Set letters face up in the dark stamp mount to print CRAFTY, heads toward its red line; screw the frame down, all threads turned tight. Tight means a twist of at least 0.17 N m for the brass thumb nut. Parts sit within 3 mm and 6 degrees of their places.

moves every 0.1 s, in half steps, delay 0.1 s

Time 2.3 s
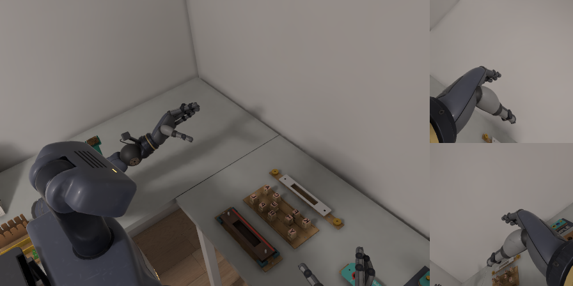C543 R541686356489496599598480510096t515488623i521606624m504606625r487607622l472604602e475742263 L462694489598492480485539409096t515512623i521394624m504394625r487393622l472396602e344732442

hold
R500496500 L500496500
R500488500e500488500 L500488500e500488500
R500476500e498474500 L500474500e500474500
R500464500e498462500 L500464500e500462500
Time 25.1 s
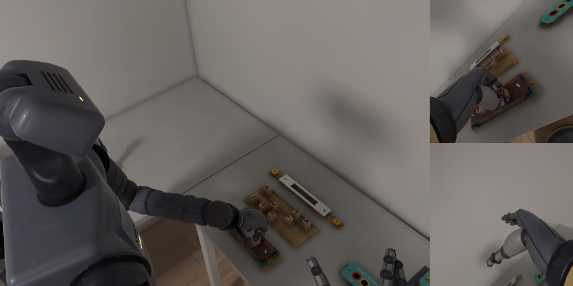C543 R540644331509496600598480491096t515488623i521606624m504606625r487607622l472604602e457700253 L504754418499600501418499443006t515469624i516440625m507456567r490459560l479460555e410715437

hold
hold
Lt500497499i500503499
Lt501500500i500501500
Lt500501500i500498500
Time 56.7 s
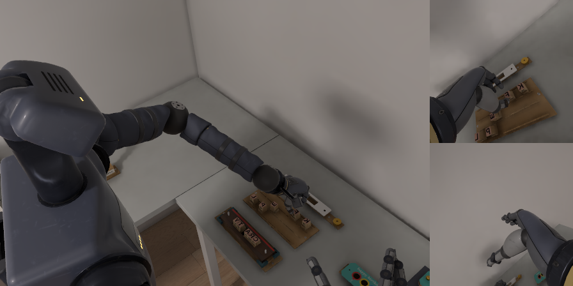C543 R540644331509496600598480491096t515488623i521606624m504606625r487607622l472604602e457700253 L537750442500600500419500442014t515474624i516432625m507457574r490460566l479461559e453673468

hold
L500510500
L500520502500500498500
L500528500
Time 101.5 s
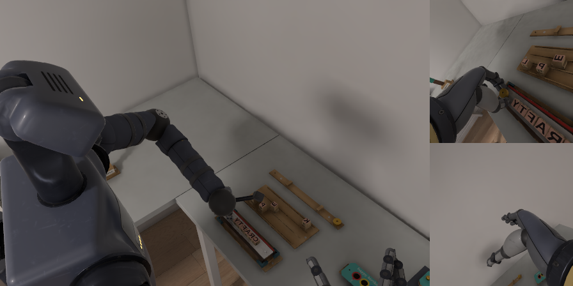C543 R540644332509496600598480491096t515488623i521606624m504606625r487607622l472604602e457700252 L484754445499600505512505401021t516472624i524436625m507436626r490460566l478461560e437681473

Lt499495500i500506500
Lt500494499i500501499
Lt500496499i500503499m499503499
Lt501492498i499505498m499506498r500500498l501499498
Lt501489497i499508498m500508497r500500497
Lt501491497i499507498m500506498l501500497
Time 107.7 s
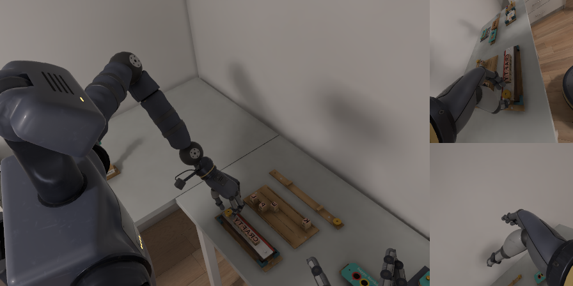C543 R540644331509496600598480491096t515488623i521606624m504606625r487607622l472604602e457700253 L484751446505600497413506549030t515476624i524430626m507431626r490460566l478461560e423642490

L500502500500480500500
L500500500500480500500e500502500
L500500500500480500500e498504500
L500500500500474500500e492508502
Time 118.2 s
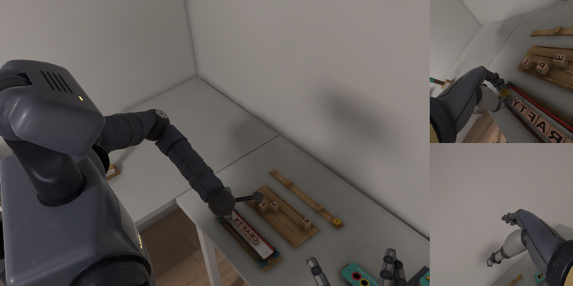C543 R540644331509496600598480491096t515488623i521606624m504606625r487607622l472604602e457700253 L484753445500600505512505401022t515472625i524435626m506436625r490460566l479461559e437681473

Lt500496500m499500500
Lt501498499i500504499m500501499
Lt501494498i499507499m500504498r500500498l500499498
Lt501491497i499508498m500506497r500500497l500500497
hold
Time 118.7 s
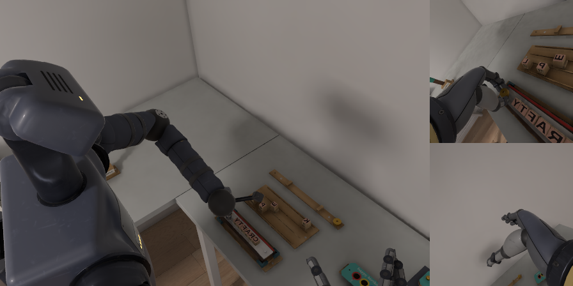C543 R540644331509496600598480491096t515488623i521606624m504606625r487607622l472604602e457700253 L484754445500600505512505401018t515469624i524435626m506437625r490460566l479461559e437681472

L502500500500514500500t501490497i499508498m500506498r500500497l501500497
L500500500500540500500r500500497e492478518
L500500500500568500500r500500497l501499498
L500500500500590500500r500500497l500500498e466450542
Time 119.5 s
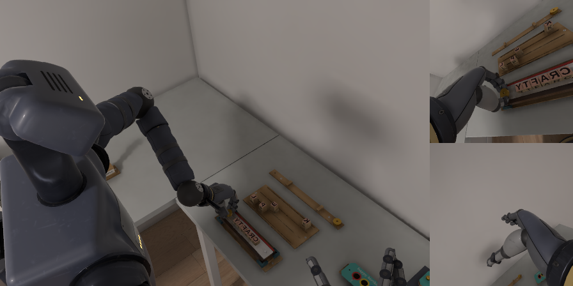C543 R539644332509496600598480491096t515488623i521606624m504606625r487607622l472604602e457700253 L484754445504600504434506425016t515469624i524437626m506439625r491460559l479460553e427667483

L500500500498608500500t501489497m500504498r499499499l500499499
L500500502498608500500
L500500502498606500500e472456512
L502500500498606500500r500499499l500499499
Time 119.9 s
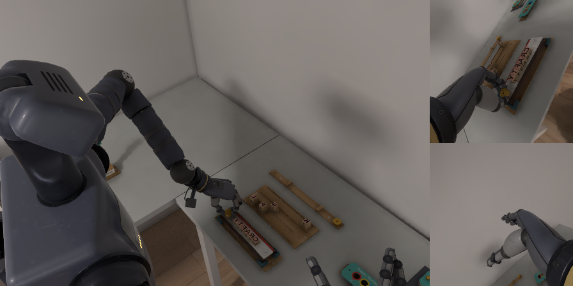C543 R539644332509496600598480491096t515488623i521606624m504606625r487607622l472604602e457700253 L484754446505600501400505505016t515469624i524437626m507439625r490459557l479459552e414655489

L504500499498606498500
L504498499498606498500e583448495
L504498499498606500500e583472487
L504498499500608502500e566502484
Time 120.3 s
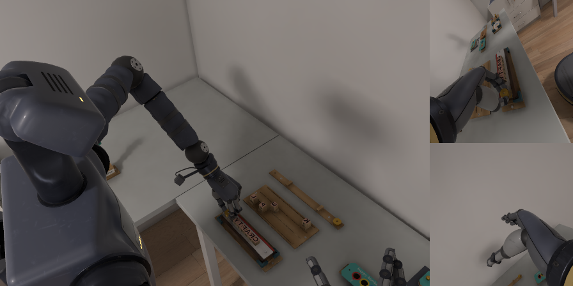C543 R539644332509496600598480491096t515488623i521606624m504606625r487607622l472604602e457700253 L484754446505600496434506575016t515469624i524437626m507439625r490458556l478458551e423645489

L504498497500608502500e551532481
Re499502504 L502500498500606502500e548546478
L502500498500606502500e563540470
L502500498500606502500e570534465
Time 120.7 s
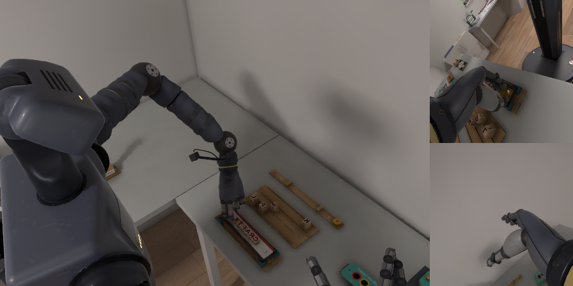C543 R539644332509497600598480491096t515488623i521606624m504606625r487607622l472604602e457700253 L485753446501600495497505600016t515469624i524437626m507439625r490458556l478458551e435649486

L503500495500606502500
L503500495500606500500
L501498496500606500500
L501498496502606500500e560508457
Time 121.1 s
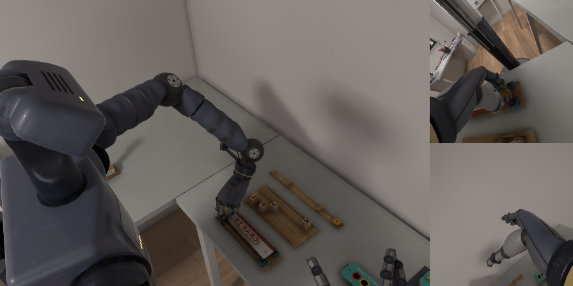C543 R540644331509496600598480491096t515488623i521606624m504606625r487607622l472604602e457700253 L485754445497600496576505565016t516469624i524437626m507439625r490458556l478458551e451654477

L501500496502596502500
L501500496500580500500
L501498496500556500500e519500484
hold
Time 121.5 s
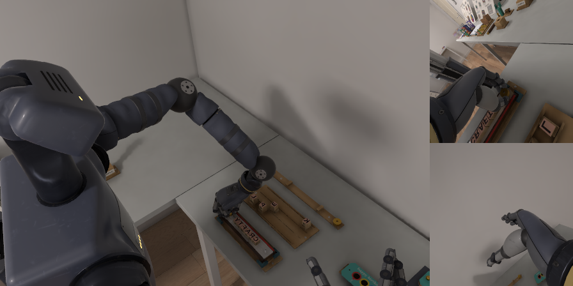C543 R539644331509496600598480491096t515488623i521606624m504606625r487607622l472604602e457700253 L485754445495600500600505505016t516469624i524436626m507439625r490458556l478458551e461654469

L500500498500506500500
Lt499491498m499504499r500499499
Lt499493498i499507498m500503499
L500500498500494500500t500496499i499503499m500501499
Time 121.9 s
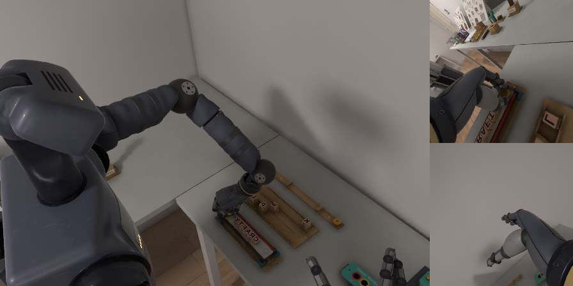C543 R539644332509496600598480491096t515488623i521606624m504606625r487607622l472604602e457700253 L484754445495600500600505498016t515469624i524436626m506439625r490457556l478458551e462655469

L500500500500488500500t501500500i499500500m501500500r500501501
L500500500500472500500t500501500i500498500m500499500
L500500500500446500500t500503500i500497500m500498500
L498500502500418500500t500504500i500497500m500497500
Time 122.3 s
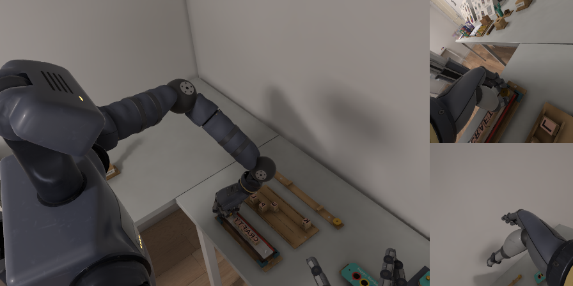C543 R540644331509496600598480491096t515488623i521606624m504606625r487607622l472604602e457700253 L485754445495600500599505509019t515470624i524435626m507437625r490458556l478458551e461655469

L499500504500400498500t500505500i500495500m500494500r500501502l500501501
L499496504500390498500i500497500r500501504l500501503
L496488503498388500500m500496500l501503504
L496486501498386500500r500501506l501501505e406488548
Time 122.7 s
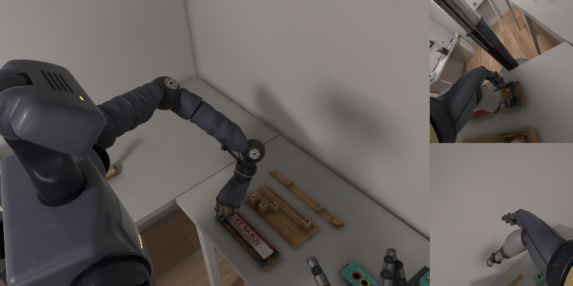C543 R540644332509496600598480491096t515488623i521606624m504606625r487607622l472604602e457700253 L485753445497600497563504578029t515475624i524430626m507432625r490459559l478460553e449657478

L496492501500386498500e399484544
L498496500500386498500r500500504l500500503e397486536
L496498499498386498500r500500502
L496500499498396498500r500500502l500500502
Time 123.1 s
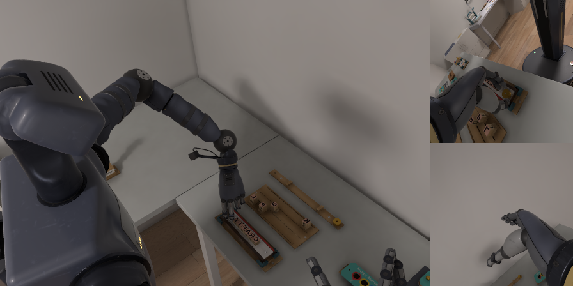C543 R540644331509496600598480491096t515488623i521606624m504606625r487607622l472604602e457700253 L485751446501600496484504599030t515476624i524430626m507430625r490460565l479461557e428655487

L498500498500412498500l500500502
L500500498500424498500
L499500496500436500500
L499498496500456500500
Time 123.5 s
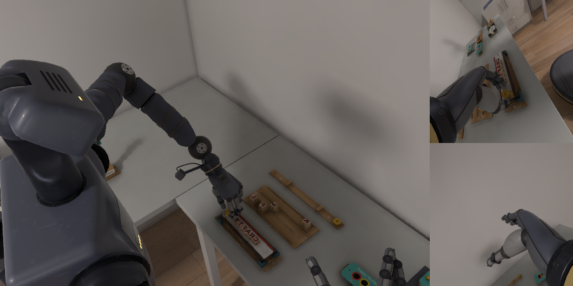C543 R539644332509496600598480491096t515488623i521606624m504606625r487607622l472604602e457700253 L484752446504600497428505569031t515476624i524430626m507430625r490460566l478461559e416650490

L502498498500470498500
L500500500500476498500e520484498
L498500500500476500500e504498499
L496500503500476502500
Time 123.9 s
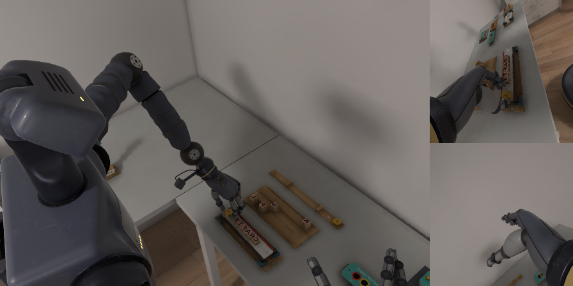C543 R540644331509496600598480491096t515488623i521606624m504606625r487607622l472604602e457700253 L485751445505600497415506553031t515476624i524430626m507430625r490460566l478461560e423642490

L498500500500476500500e500500500
L502500500500476500500
L500500498500476500500e494506501
L500500498500472500500e490516500
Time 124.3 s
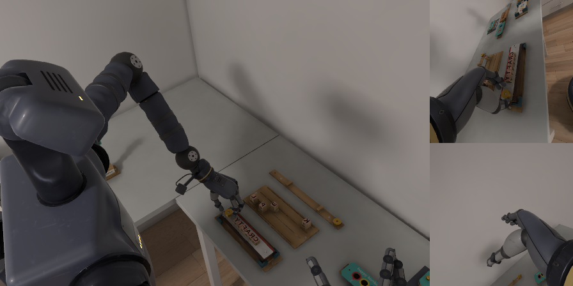C543 R540644332509496600598480491096t515488623i521606624m504606625r487607622l472604602e457700253 L484751446505600498406505534031t515476624i524430626m507430625r490460566l478461560e423642490

L500500498500440498500e473542499
L500500498500406500500e462574496
L496508499500390502500
L496514501500386502500
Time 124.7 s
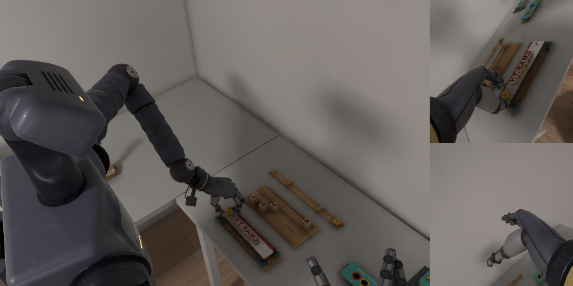C543 R539644332509496600598480491096t515488623i521606624m504606625r487607622l472604602e457700253 L484752445505600501402505483031t515476624i524430626m507430625r490460566l478461560e418651489

L502512498500386498500e568574465
L504506497502386498500
L505500497502386500500
L503500495500388500500e557564451
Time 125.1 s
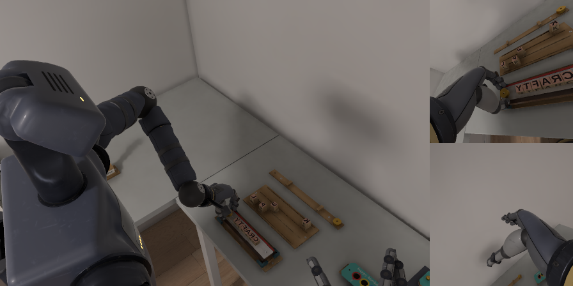C543 R540644331509497600598480491096t515488623i521606624m504606625r487607622l472604602e457700253 L484754445503600504447505416031t515476624i524430626m507430625r490460566l478461560e429667483

L502500498500400500500
L504498497502418500500e540532465
L504500497502448500500
L504500499500476500500
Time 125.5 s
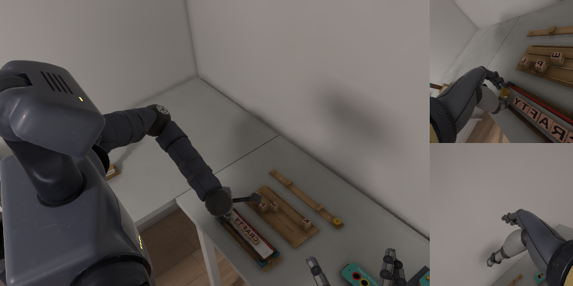C543 R539644331509496600598480491096t515488623i521606624m504606625r487607622l472604602e457700253 L484753445500600505511505401031t515476624i524430626m507430625r490460566l478461560e438678474

L500502500500492500500
hold
hold
Lt500501500
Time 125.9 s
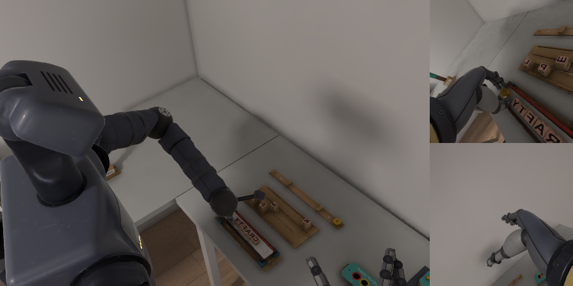C543 R540644331509496600598480491096t515488623i521606624m504606625r487607622l472604602e457700253 L484754445499600505517505402030t515475624i524430626m507430625r490460566l478461560e439679472

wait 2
Lt500496500i500507499m499505500
hold
Li499506499m500505500
Lt500496500i499500500m500505500
L500500500m500505500
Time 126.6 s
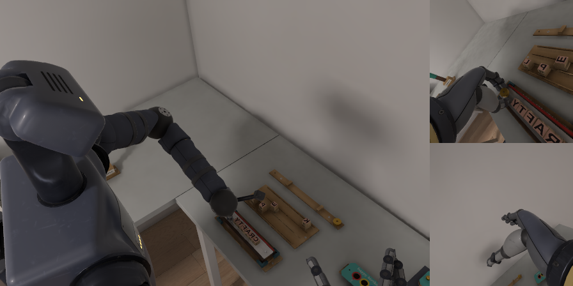C543 R540644331509496600598480491096t515488623i521606624m504606625r487607622l472604602e457700253 L484754445499600505517505402022t515472624i524435625m506435625r490460566l478461560e439679473

Lt500497500m500500499
Lt500496500m500499499
Lt500499500i500501500m500503499
Lt500495499i500504499m500506499r500499498l500500499
Lt500494498i500505499m500507499r500500497l501500497
L500500500500514500500t500493498i499505499
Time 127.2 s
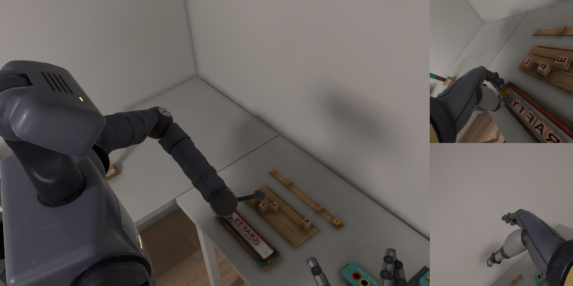C543 R540644331509496600598480491096t515488623i521606624m504606625r487607622l472604602e457700253 L484754445499600505517505402018t515469624i524434625m506437625r490460566l478461559e439679473

L500500500500540500500r500500497l501499497e494478518
L498500502500568500500r500500497l501500497
L498500502500588500500i500505499l500500498
L498500502500598500500t500493498r499500497l500500498e458446542
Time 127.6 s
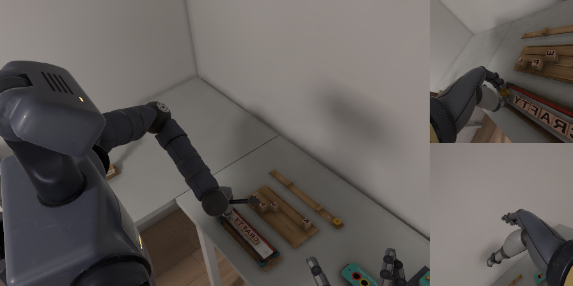C543 R540644331509496600598480491096t515488623i521606624m504606625r487607622l472604602e457700253 L484754445501600505490505401017t515469624i523435625m506438626r491460562l479460556e437675476

L500500502500602500500
L500500502500602500500t500492498r500499497l500499498
L500500502498602500500
L500500500498594500500t500491498i499503499r500499498l500499498e424458526
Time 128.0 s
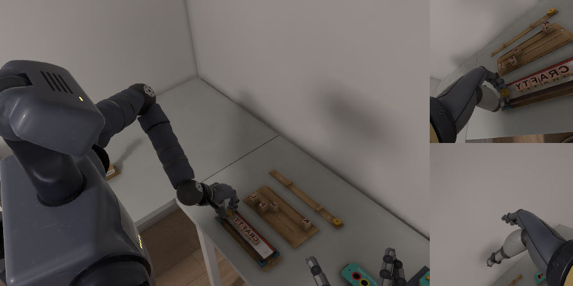C543 R539644332509496600598480491096t515488623i521606624m504606625r487607622l472604602e457700253 L484754446504600504425506434017t515470624i524436625m506439625r490460559l479460553e427663485

L500500500500578498500t501490497
L500500500500554498500t501489497i499504499m500505498r499499499l500499499
L500500500498526500500t500489497i500505499l500499499
Li500506498r500499499
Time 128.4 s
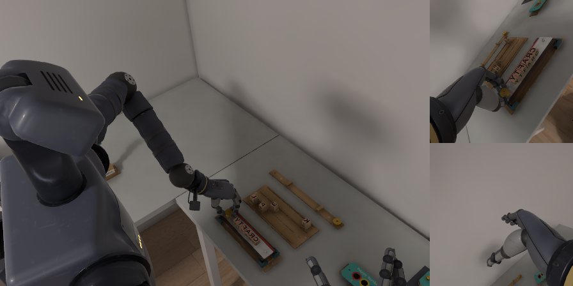C543 R539644332509496600598480491096t515488623i521606624m504606625r487607622l472604602e457700253 L484754446505600502401506486016t516469624i523435625m506439625r490459557l478459551e415656489

Lr500498499
hold
Lt499491497i499504499m500504498
Lt499493498i499503499m500503499
L502500498
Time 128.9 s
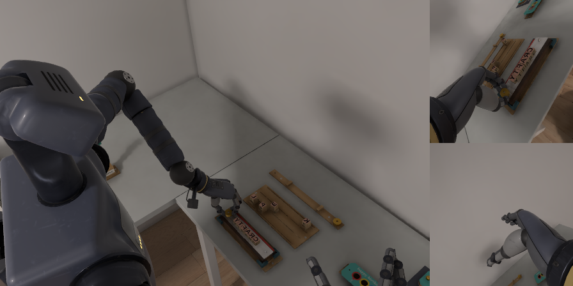C543 R540644332509496600598480491096t515488623i521606624m504606625r487607622l472604602e457700253 L484754446505600501401505488017t516469624i524436625m507439625r490457556l478458551e415656489

hold
hold
L502500498500494500500t500494499m500503499
L502500498500482500500t500498500i500501500m500501500
L502500498500456500500t500501500i500499500m500499500
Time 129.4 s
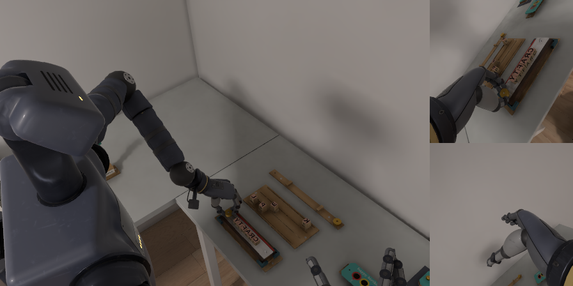C543 R539644332509496600598480491096t515488623i521606624m504606625r487607622l472604602e457700253 L484754446505600501401505485017t515470624i523436625m507439625r490457556l478458551e415656489

L502500498500432500500t501502500i500497500m500498500
L501500496500420500500t501502500i500496500m500496500
L502500498502416500500t501503499i500495500m500496499e550552475
L500502498502416500500t500504499i500497500m500493499r500502504l500502504
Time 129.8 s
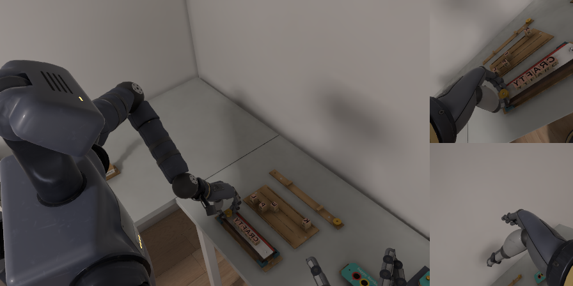C543 R539644331509496600598480491096t515488623i521606624m504606625r487607622l472604602e457700253 L484754445504600502420505440024t515473625i524433625m507435626r490457556l478458551e420664486

L498500498500422500500t500503500m500495500r500501503l500501503
L496500499500446502500r500502507l501502506e532532477
L496502501502474502500r500501504l501500503
Lr500500504l500500503
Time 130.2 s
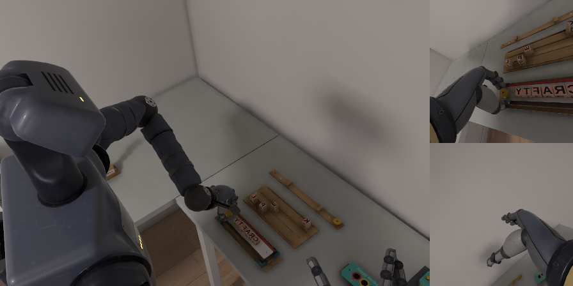C543 R540644331509496600598480491096t515488623i521606624m504606625r487607622l472604602e457700253 L484754445503600504456505411031t515476624i524431625m507430625r490459561l478460556e428673480

L498500500500498500500r500500502l500500502
Lr500500502
L500500500
Lt500496500i500503500m500505500r500501502l501501502
Lt500495500
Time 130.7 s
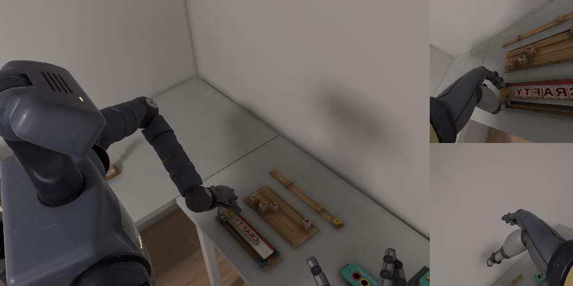C543 R540644331509496600598480491096t515488623i521606624m504606625r487607622l472604602e457700253 L484754445503600505457505410031t515476624i524431625m507430625r490459565l478460558e429674480

Lt500495500i500503501m500505500
Lt500496500i500504500m500506500
Lt500496500i500504500m500505500
Lt500496500i500506500m500503500
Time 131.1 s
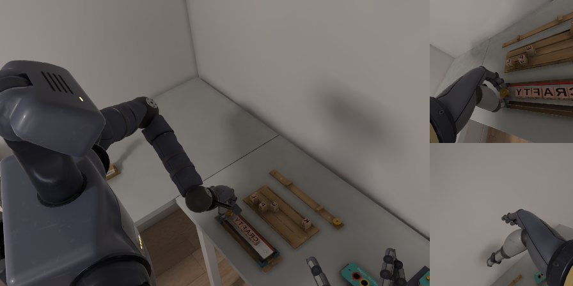C543 R540644332509496600598480491096t515488623i521606624m504606625r487607622l472604602e457700253 L484754445503600505457505410020t515471624i524435625m507436626r490460566l479461560e429674480

Lt500495498i500503499m499504498l500500499
Lt501483494i499507497m499509496r500500498l500500498
Lt503472489i498512495m499514493r500500497l501500497
Lt504469487i498514495m499515493r500500497
L500500500500504500500r500500497l501499497
L500500502500522500500r500500497
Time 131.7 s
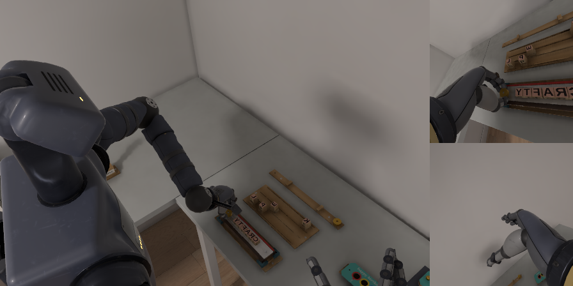C543 R540644332509496600598480491096t515488623i521606624m504606625r487607622l472604602e457700253 L484754445502600505457505410016t514469624i524437625m506438625r490460564l479461558e429674480

L500500502500542500500i497514495r500500497l500500498
L500498502500552500500t505471488i497515495r500500497l500500498e472466522
L500498500500554500500
L502498498500554500500t502472488r500499497l500499498
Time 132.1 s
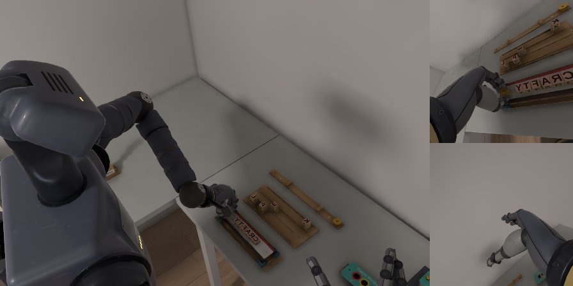C543 R539644332509496600598480491096t515488623i521606624m504606625r487607622l472604602e457700253 L484754445503600504435505424014t516468624i523436625m505440625r490460560l479461554e425669483

L502498498500554498500e471464518
L502498498500556498500
L501498496500556500500i498516494r499499499l500499499
L501498496498554500500
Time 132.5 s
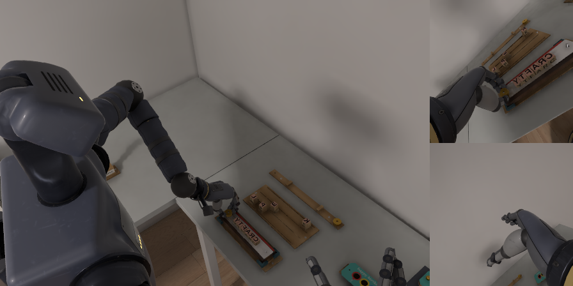C543 R539644332509496600598480491096t515488623i521606624m504606625r487607622l472604602e457700253 L484754446505600503411505456014t516468624i523436625m505440625r490459557l479460552e418662487

L501498496498550500500
L501500496500532500500t500472488i498517494m501511495r500499499l500499499
hold
L501500496498502500500
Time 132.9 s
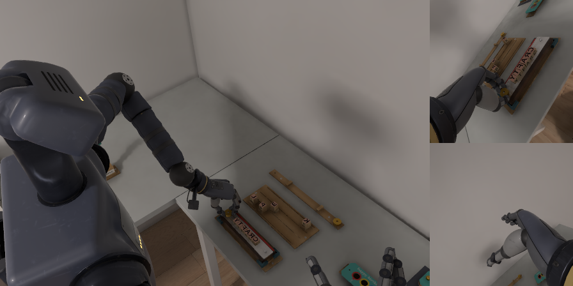C543 R539644332509497600598480491096t515488623i521606624m504606625r487607622l472604602e457700253 L483754446505600501401505487014t518468624i523436625m505441624r490458557l478459552e414657489

hold
L501500494t498472488r500499500
Lt498478492i499513496m500508496
L501498496500494500500t499492498i500504499m500503499
